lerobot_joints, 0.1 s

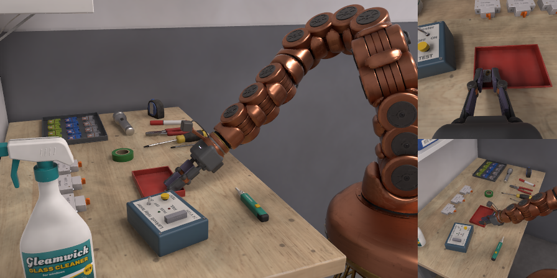R joints -7 8 32 36 9 -7 89, 548 204 22, 55 56 -62, 71 -71 0, 18. Torso joints 568. Camera 118 972 472, 38 -86 -35, -91 -41 1
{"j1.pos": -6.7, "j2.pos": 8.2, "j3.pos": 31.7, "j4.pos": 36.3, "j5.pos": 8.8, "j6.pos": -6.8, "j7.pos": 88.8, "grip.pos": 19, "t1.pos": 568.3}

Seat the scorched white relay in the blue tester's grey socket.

{"j1.pos": -6.8, "j2.pos": 8.2, "j3.pos": 31.7, "j4.pos": 36.3, "j5.pos": 8.8, "j6.pos": -6.8, "j7.pos": 88.8, "grip.pos": 10, "t1.pos": 568.3}
